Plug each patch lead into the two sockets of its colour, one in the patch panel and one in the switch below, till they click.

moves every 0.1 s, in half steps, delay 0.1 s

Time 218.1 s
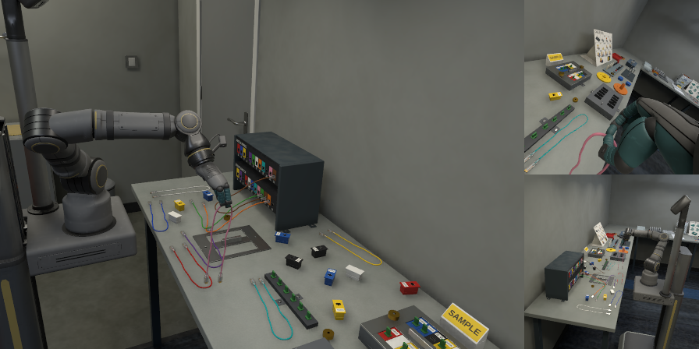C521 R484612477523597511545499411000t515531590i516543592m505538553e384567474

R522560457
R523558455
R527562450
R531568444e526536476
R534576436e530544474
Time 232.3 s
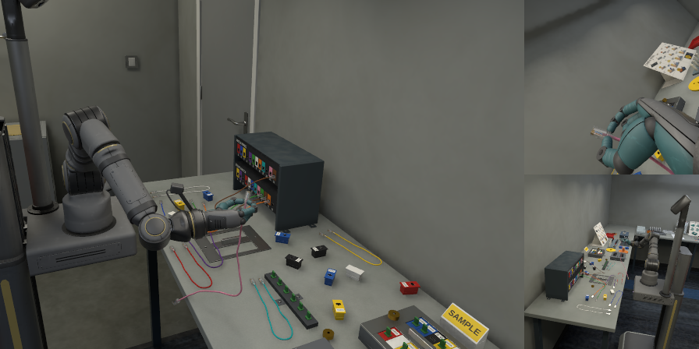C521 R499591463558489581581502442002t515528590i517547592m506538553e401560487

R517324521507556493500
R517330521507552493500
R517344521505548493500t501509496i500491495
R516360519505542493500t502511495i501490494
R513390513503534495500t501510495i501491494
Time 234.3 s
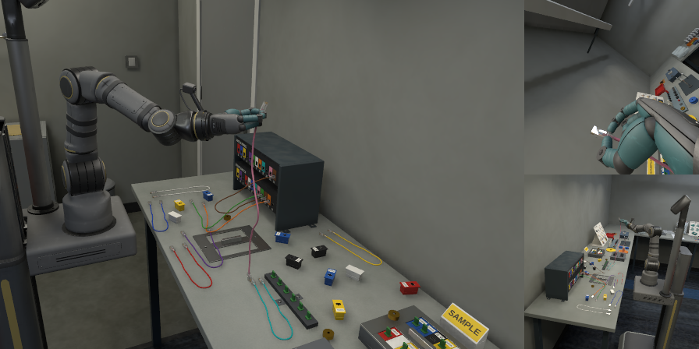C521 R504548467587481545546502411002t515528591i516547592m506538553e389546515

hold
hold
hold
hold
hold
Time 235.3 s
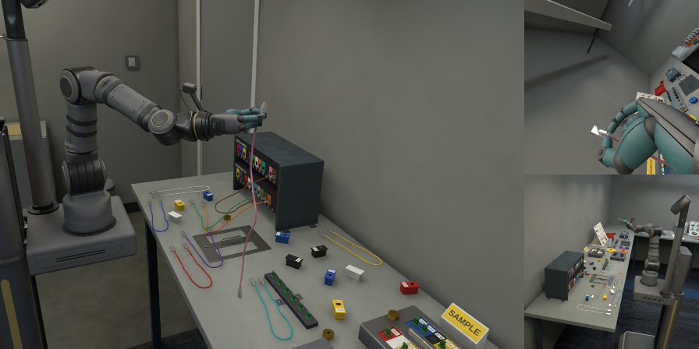C521 R504548467587481545546502411002t515528591i516547592m506538553e389546515

hold
hold
hold
hold
hold
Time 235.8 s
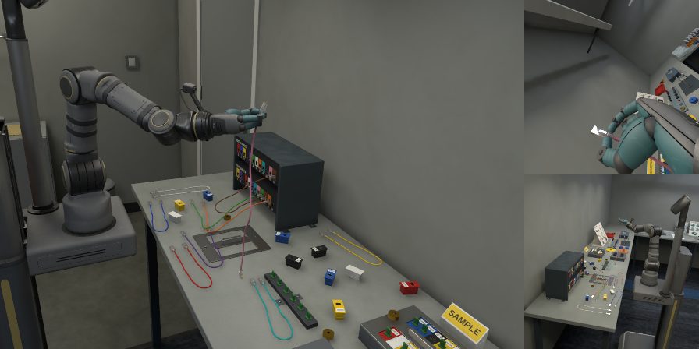C521 R504548467587481545546502411002t515528591i516547592m506538553e389546515

hold
hold
hold
hold
hold
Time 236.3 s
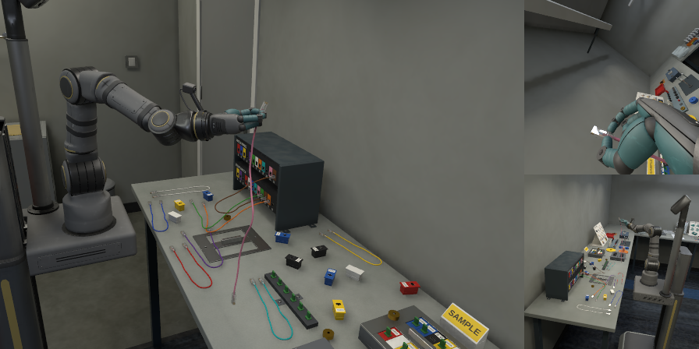C521 R504548467587481545546502411002t515528591i516547592m506538553e389546515

Re504502508
hold
hold
Re506500509
Rt502508497
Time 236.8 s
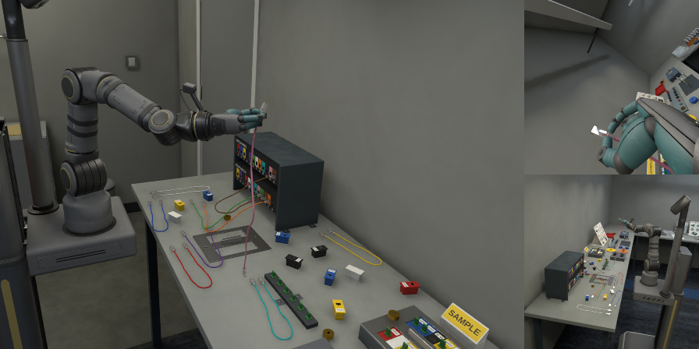C521 R504548467587482545546502411002t515528591i516547592m506538553e390547516

hold
Re508500510
hold
hold
Re510500514
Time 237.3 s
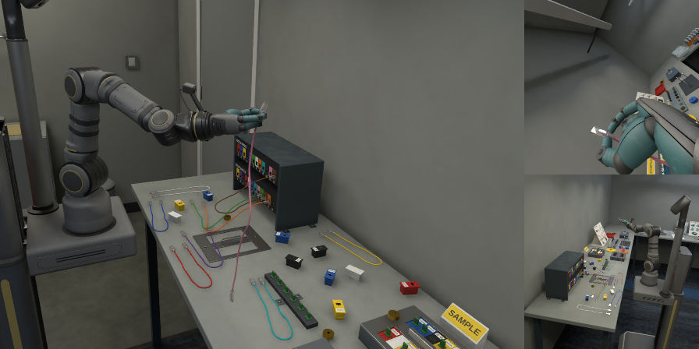C521 R504548467587481545547502412002t515528591i516547592m506538553e391546517

hold
Re515502520
Re519502522
Re524504529
R503498499500502500500e531506536
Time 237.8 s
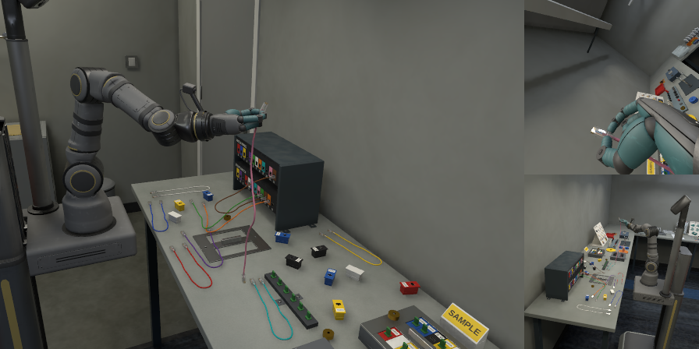C521 R504548467587482545546502411002t515528591i516547592m506538553e394547521

Re544512549
Re559522560
R499498504e569530569
R489498526e539524570
R474498555e505518581
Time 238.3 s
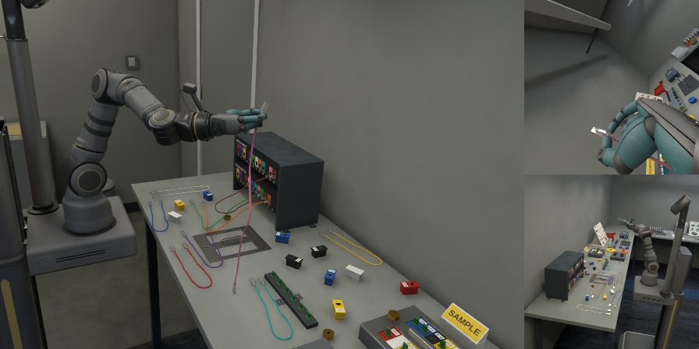C521 R504548468588482545546502411002t515528591i516547592m506538553e404551532

R461498582e479516595
R452498598t502508496i501492495e466524610
R441498617t502510495i501490494e455540629
R431498639t502512494i501489493
R420496659t502513493i501487491
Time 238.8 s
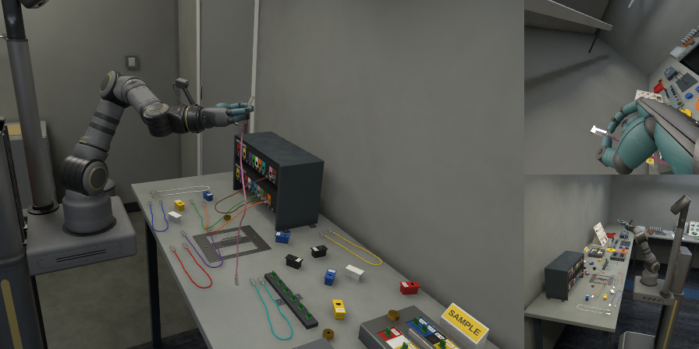C521 R495548488588482544545502411002t516528591i517547592m506538553e398557556

R413496673t502515492i501486490
R409498678t503516491i503485489
R408500680i503485489
R412500675e323616553
R413502669499500502500e315602509
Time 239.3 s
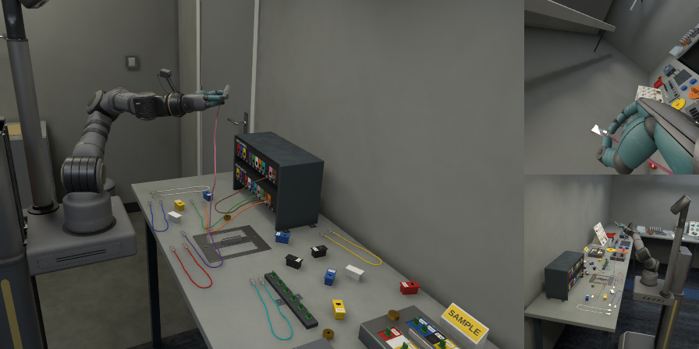C521 R477548524588482545546502411002t516528591i515547592m506538553e371579580

R416502661e319582470
R417498659498500499500e354590465
R425492659
R437492663498500496500
R459500659
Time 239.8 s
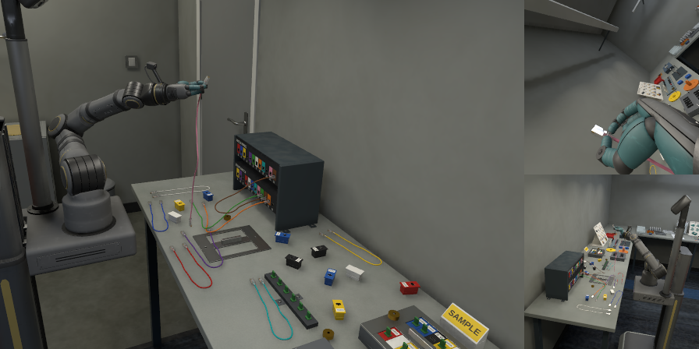C521 R460547557587481545546501411002t516528591i515547592m506538553e345602578

R487508649e538598526
R519508639e543550522
R550508632t502515492i503486491
R582508624499500502500t501510495i502490494e567492529
R611510617t502508496i502492495e589482532
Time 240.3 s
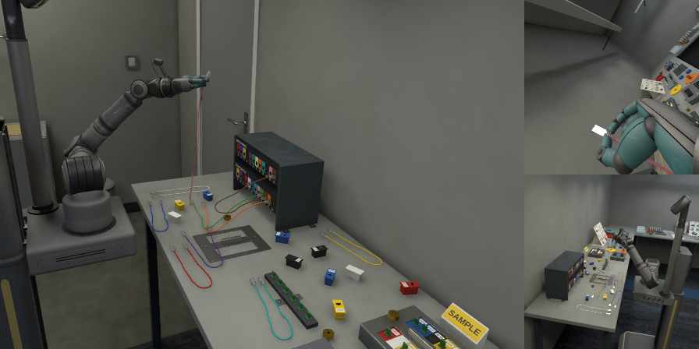C521 R463548586588482544545500411002t516528591i516547592m506538553e356614584

R626510603t502510495i502490494
R626508589t502512494i502489493
R614508571t502513493i502487491
R594506555t502515492i503486491
R569516538500500500500t502516491i504485490
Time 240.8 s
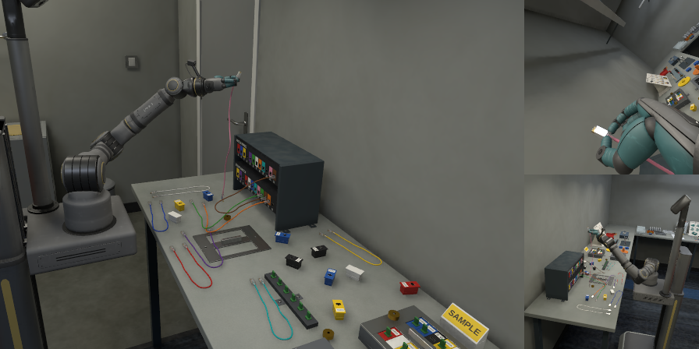C521 R485550604588483544545500410002t516528591i515547592m506538553e373611588

R543538522
R526572508t502515492i503486491
R516606499500498500500t501510495i502490494e481560496
R509630487t501508496i502493495e461566493
R501642477499500502500e452568489
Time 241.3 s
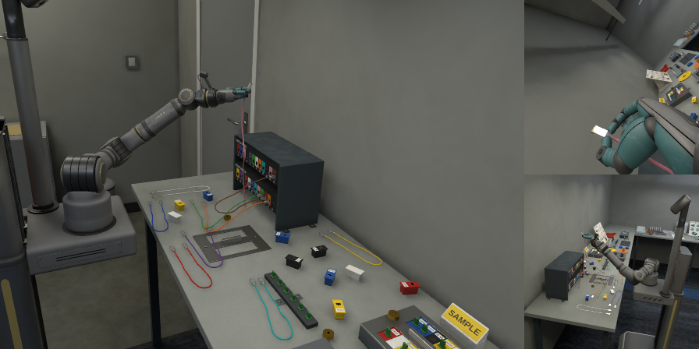C521 R493565607588482544545500411002t516528591i516547592m506538553e378619588

R493642468498504506500i501492495e450564485
R484640463498512511500t501510495i501490494e448558481
R474636460495520518500t501511494i501489493e445540482
R464634461494530527500t502513493i502487492e448530481
R454634461492538533500t502515492i503486491e450512485
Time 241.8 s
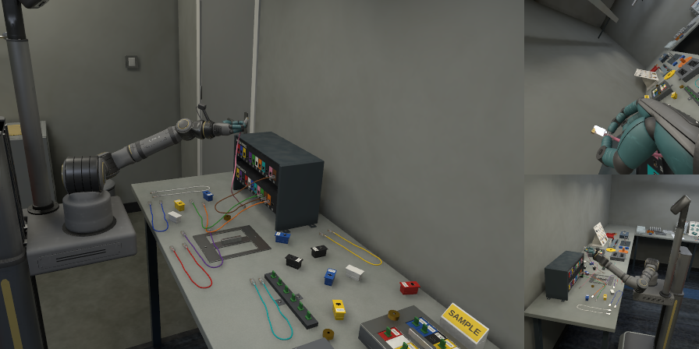C521 R489594600593491537537501407002t516528591i515547592m506538553e367629585

R448636462490544539500t502516491i503485490
R450636463489544541500
R458634469490540539500e481494496
R476630479491530538500e495484504
R499626494493520534500
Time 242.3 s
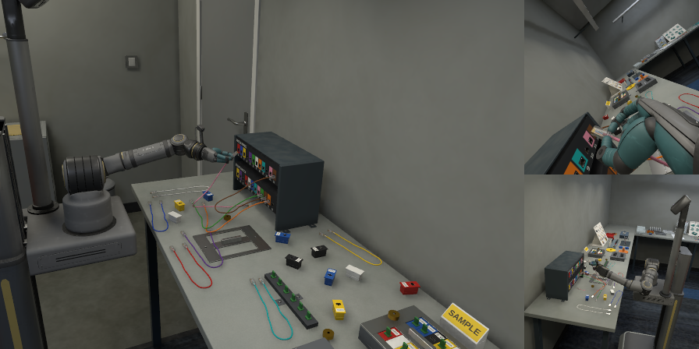C521 R480623593598517510510501401002t516528591i516547592m506538553e361630583

R520620509495508533500
R538618519497500529500
R549616524498494528500t502515492i503486490
R553612525499492526500t502516491i503485489
R547596523500492522500
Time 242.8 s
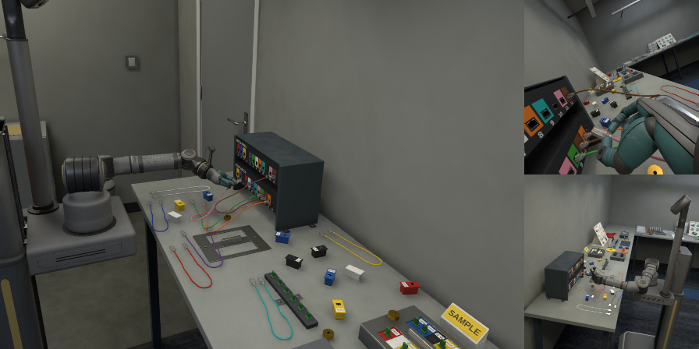C521 R486647596593537507508499400002t516528591i515547592m506538553e369630585

R535572517500494517500
R522546510499494512500
Rt502514492i503486491
R504508501501498503500t501510495i502490494
Rt501507497i502492496
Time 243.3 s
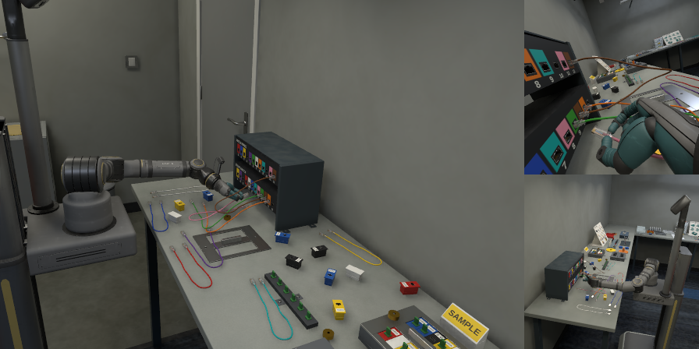C521 R491657599589544510512499401002t516528591i516547592m506538553e375630585

hold
hold
Ri500492495
hold
R503500495
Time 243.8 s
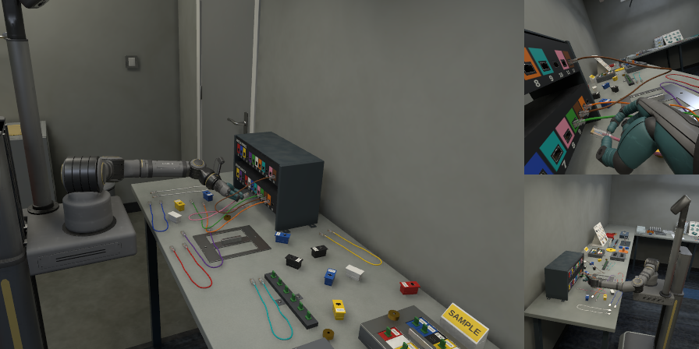C521 R491657599589544510512500401002t516528591i516547592m506538553e375630585

hold
hold
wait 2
R499498497
hold
R504498501501500503500
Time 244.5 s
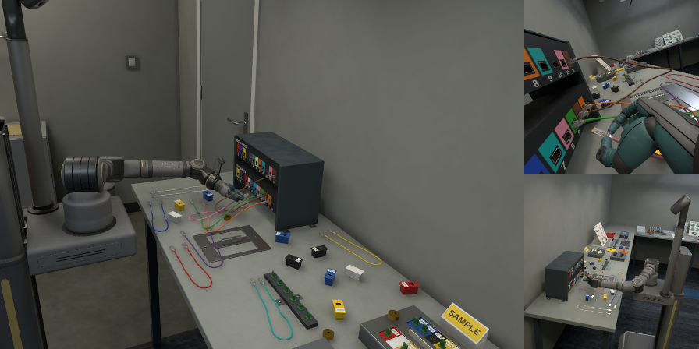C521 R491657598589544510512500401002t516528591i515547592m506538553e375630585

R522498508499500509500
R539498514498500518500
R548496518498500520500
R546496517498500520500
R535496512
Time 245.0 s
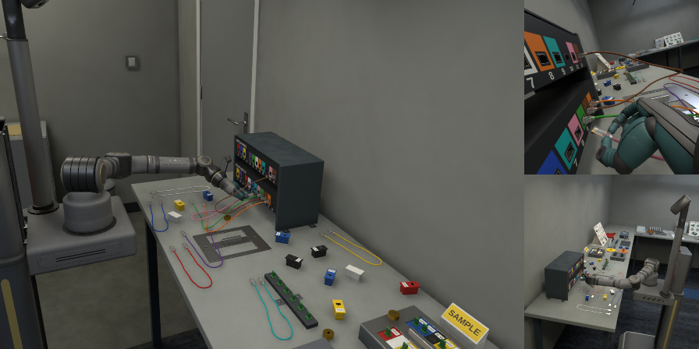C521 R497657601584553509511500401002t516528591i515547592m506538553e384625587

R523498506
R512498503
R506498502501498503500t500509496
R506498502498496513500t500511495i502490495
R504498498496496527500i502489494
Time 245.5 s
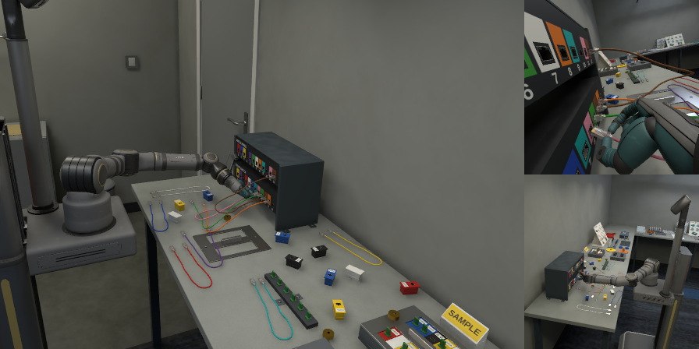C521 R500657602582557510512500401002t515528591i515547592m506538553e389623587

R501496498494498540500t500508496i501492496
R501492498493496546500t500508496
R503492499492490540500
R504488498492482533500
R504488498494472527500e499466502
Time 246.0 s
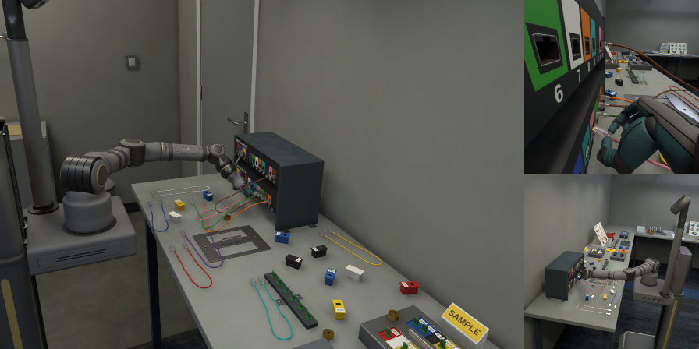C521 R499657602563577510517498402002t515528591i515547592m506538553e394614587

R503488499495474521500e492474502
R504492501498488506500t501510495i502490494
R503494502501504496500t501509496i502491495
R504496501499500497500
R504496498498490506500
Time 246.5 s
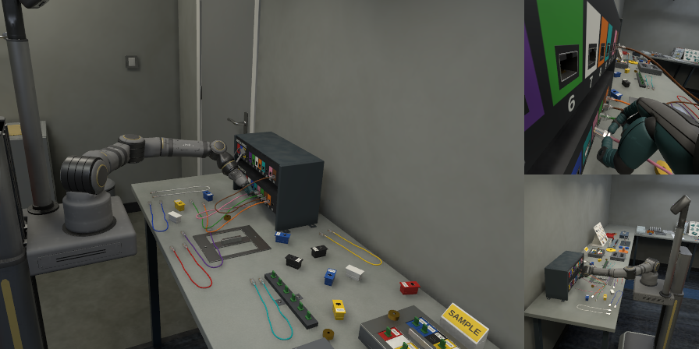C521 R500655603558581513525498403002t515528591i516547592m506538553e394612587

R505496496495478514500
R505498496494474515500t501510495i502489494
R505498496494472515500t501512494i502488493
R505498493495472511500t501510495i502490494
R506498495497480508500t501508496i502491495
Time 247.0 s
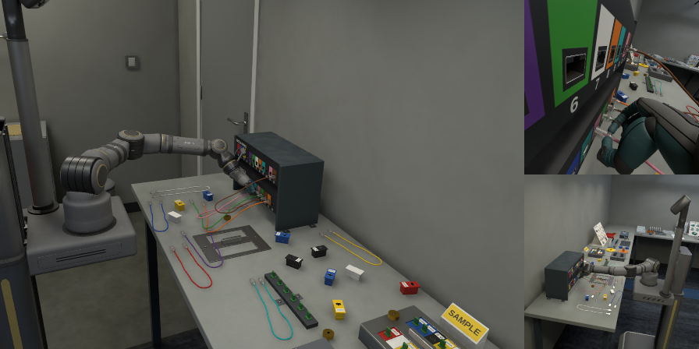C521 R500655602548586518539497408002t515528591i515547593m506538553e393608587

Rt501510495i502490494
R507502497501502498500t501511494i503489493
R507502500503510495500t501513493i503488492
R508502498505510493500t501515492i503486491
R508500498505506493500t502516491i504485490
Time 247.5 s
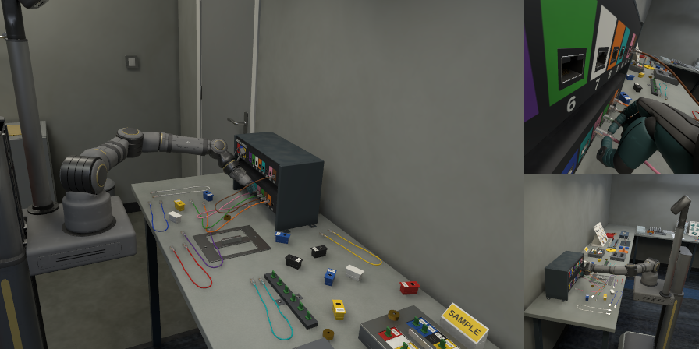C521 R500655602548586520542498409002t515528591i515547592m506538553e393607587

Rt502517490i504484489
hold
hold
hold
R508500498493504493500t501516491i503486490
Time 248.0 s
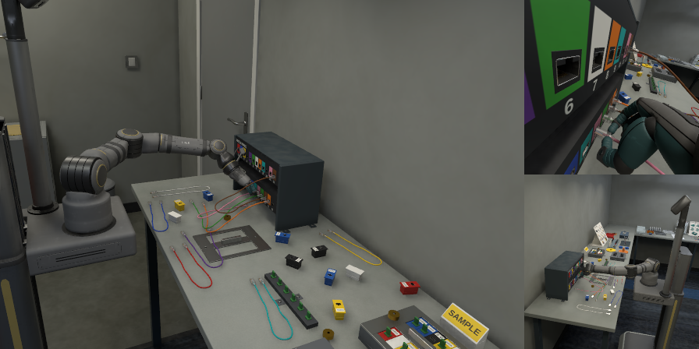C521 R500655602549585520541498409002t515528591i515547592m506538553e392607587

R507502500487508484500t501513493i503488492
R508502498485510480500t501511495i502490494
R508502498485510480500t501509496i502491495
R508500498491508484500t501508496i502492495
R507500500495504489500t501507497i500493496
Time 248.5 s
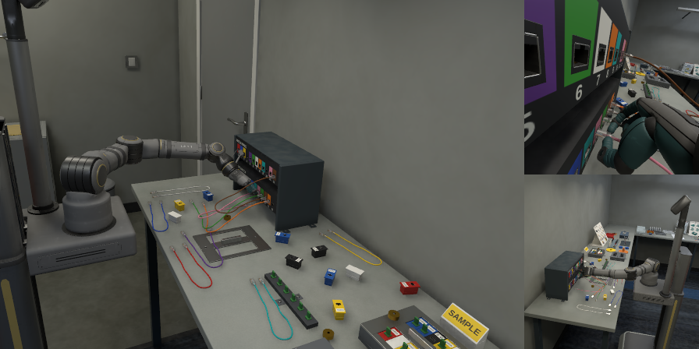C521 R501655602559580510534486407002t514528591i517547593m506538553e392614587

R507500500500502493500i500493496
Rt502506498
Ri501494497
Rt503506498
hold
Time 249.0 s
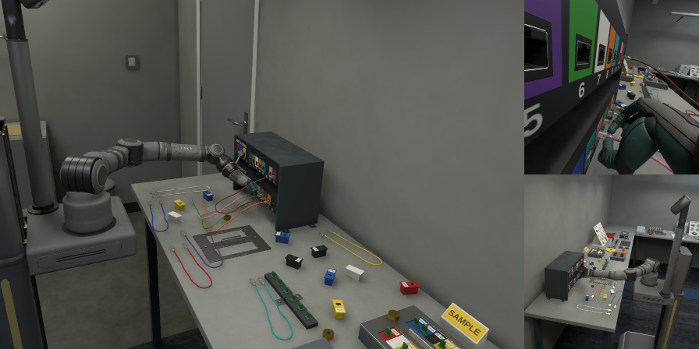C521 R502655602562578509533485407002t513528591i515547593m506538553e392615587

Ri501495497
Rt503510496i502491495m500500501
Rt503515493i503486491
Rt504518491i504484489
R507500500501500498500
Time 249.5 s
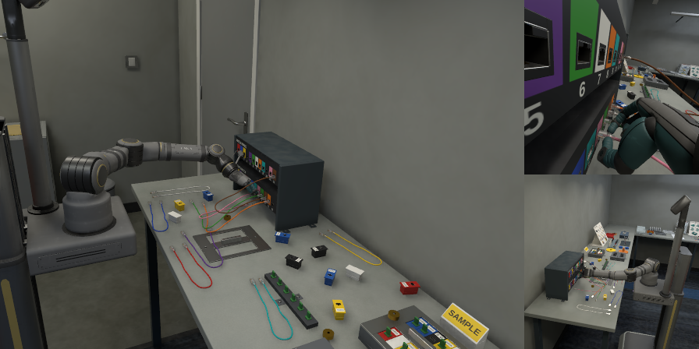C521 R502655602562578510533485407002t514528591i516547593m506538554e392615587

R509502501502500494500t504518490m500500499
R512502503503500492500i504484488
R512504503505500489500
R515504503505502489500
R512504503504502491500
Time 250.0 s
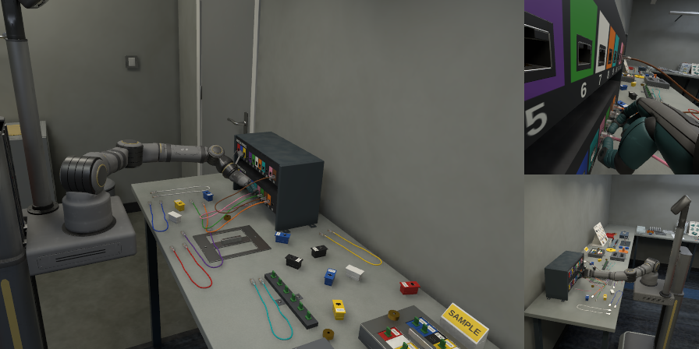C521 R503655603566575511533485407002t513528591i515547593m506538553e392617587

hold
R511504502502500497500
hold
hold
hold
R506502499497500508500
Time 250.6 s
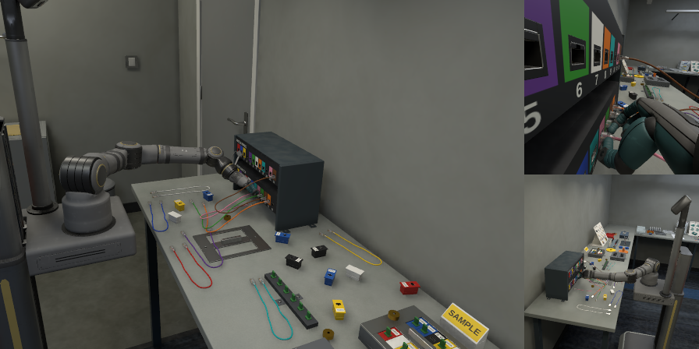C521 R503655603568573511532485406002t513528591i515547593m506538553e391618587

R501500496494500515500
R499500494494500515500
R496500495
hold
R498500496499500502500
